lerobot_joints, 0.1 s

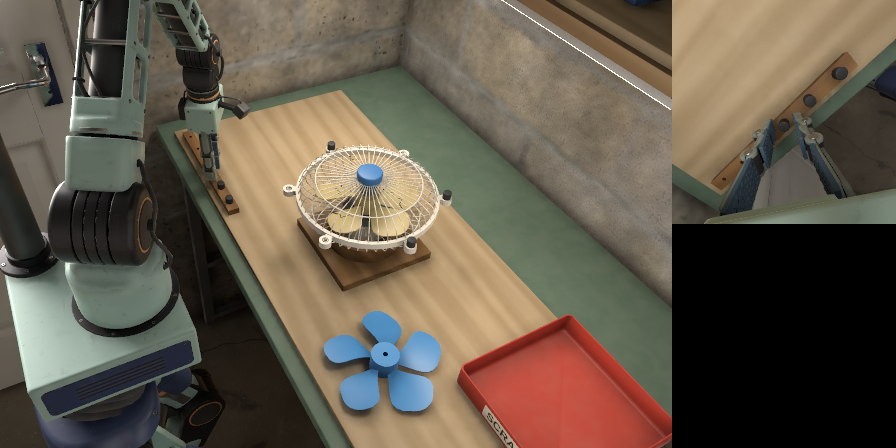R joints -61 40 -4 106 5 34 83, 290 408 48, 0 0 -100, -50 -87 0, 29. Torso joints 393. Base. Camera 6 -619 913, 36 61 -70, 88 -47 5
{"j1.pos": -60.9, "j2.pos": 40.5, "j3.pos": -4.3, "j4.pos": 105.7, "j5.pos": 5.0, "j6.pos": 33.7, "j7.pos": 83.1, "grip.pos": 21, "t1.pos": 393.4, "forward.pos": 0.0, "left.pos": 0.0, "turn_left.pos": 0.0}

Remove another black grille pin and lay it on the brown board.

{"j1.pos": -60.9, "j2.pos": 40.2, "j3.pos": -4.4, "j4.pos": 105.8, "j5.pos": 5.0, "j6.pos": 33.9, "j7.pos": 83.1, "grip.pos": 21, "t1.pos": 393.4, "forward.pos": -0.1, "left.pos": -0.2, "turn_left.pos": 0.0}
